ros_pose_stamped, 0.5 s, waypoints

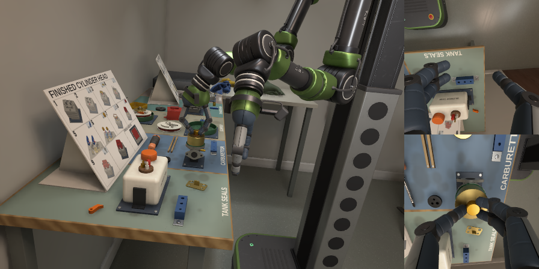R 483 172 119, -8 -1 -100, -99 -12 8, 13, tips 0 -15 144, 12 15 146, -12 14 145. L 371 502 176, 0 0 -100, 17 99 0, 68, tips 0 43 145, 12 -42 147, -12 -42 147. Base. Camera 443 1056 426, 2 -94 -34, -99 -5 9
right_pose: {position: {x: 0.4826, y: 0.1716, z: 0.1192}, orientation: {x: 0.748, y: -0.662, z: -0.029, w: 0.030}}
right_gripper: {position: 0.0130}
right_thumb: {thumb_x: 0.0000, thumb_y: -0.0154, thumb_z: 0.1439}
right_index: {index_x: 0.0115, index_y: 0.0151, index_z: 0.1457}
right_middle: {middle_x: -0.0115, middle_y: 0.0143, middle_z: 0.1455}
left_pose: {position: {x: 0.3710, y: 0.5023, z: 0.1762}, orientation: {x: -0.086, y: -0.996, z: -0.002, w: 0.000}}
left_gripper: {position: 0.0684}
left_thumb: {thumb_x: 0.0000, thumb_y: 0.0432, thumb_z: 0.1454}
left_index: {index_x: 0.0115, index_y: -0.0424, index_z: 0.1468}
left_middle: {middle_x: -0.0115, middle_y: -0.0422, middle_z: 0.1467}
base: {forward: 0.0000, left: 0.0000, turn_left: 0.000}

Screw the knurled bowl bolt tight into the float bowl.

right_pose: {position: {x: 0.4816, y: 0.1700, z: 0.1195}, orientation: {x: 0.219, y: -0.975, z: -0.037, w: 0.008}}
right_gripper: {position: 0.0000}
right_thumb: {thumb_x: 0.0000, thumb_y: -0.0059, thumb_z: 0.1404}
right_index: {index_x: 0.0115, index_y: 0.0076, index_z: 0.1431}
right_middle: {middle_x: -0.0115, middle_y: 0.0081, middle_z: 0.1434}
left_pose: {position: {x: 0.3708, y: 0.5023, z: 0.1762}, orientation: {x: -0.086, y: -0.996, z: -0.002, w: 0.000}}
left_gripper: {position: 0.0688}
left_thumb: {thumb_x: 0.0000, thumb_y: 0.0434, thumb_z: 0.1454}
left_index: {index_x: 0.0115, index_y: -0.0427, index_z: 0.1468}
left_middle: {middle_x: -0.0115, middle_y: -0.0426, middle_z: 0.1467}
base: {forward: 0.0001, left: 0.0000, turn_left: 0.000}
